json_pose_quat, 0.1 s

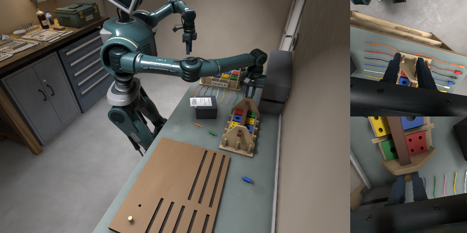R 641 -174 984, 1 0 -100, -95 30 -1, 14. L 329 201 1057, 1 0 -100, 27 96 0, 30. Base. Camera 373 -1063 1599, -9 76 -65, 100 9 -3
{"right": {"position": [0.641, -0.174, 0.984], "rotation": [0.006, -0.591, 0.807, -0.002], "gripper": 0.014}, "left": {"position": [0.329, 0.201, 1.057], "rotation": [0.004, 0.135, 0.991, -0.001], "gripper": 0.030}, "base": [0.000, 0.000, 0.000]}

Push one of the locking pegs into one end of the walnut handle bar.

{"right": {"position": [0.641, -0.174, 0.978], "rotation": [0.003, -0.590, 0.807, 0.001], "gripper": 0.000}, "left": {"position": [0.330, 0.201, 1.057], "rotation": [0.003, 0.135, 0.991, -0.001]}}
